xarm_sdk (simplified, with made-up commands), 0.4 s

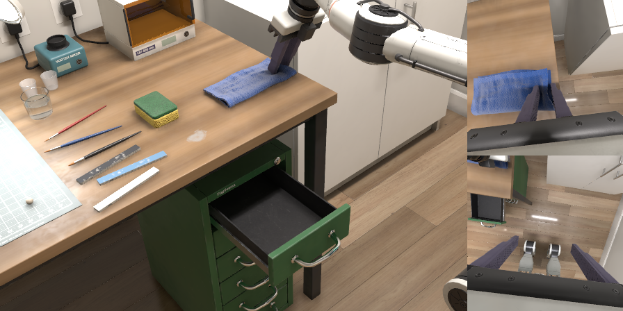R 440 14 1018, 0 0 -100, 0 -100 0, 128. L 717 235 779, 38 9 -92, 3 -100 -8, 28. Camera -213 1036 1478, 64 -44 -62, -61 -79 -7
right.set_servo_cartesian([439.7, 14.4, 1017.9, -180.0, 0.0, 0.0])
right.set_gripper_position(850)
left.set_servo_cartesian([717.1, 234.8, 779.3, -175.0, -22.3, 0.1])
left.set_gripper_position(187)

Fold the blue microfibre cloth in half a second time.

right.set_servo_cartesian([440.1, 14.5, 1017.7, -180.0, 0.0, 0.0])
left.set_servo_cartesian([717.4, 236.9, 776.5, -175.2, -21.9, 0.2])
left.set_gripper_position(63)
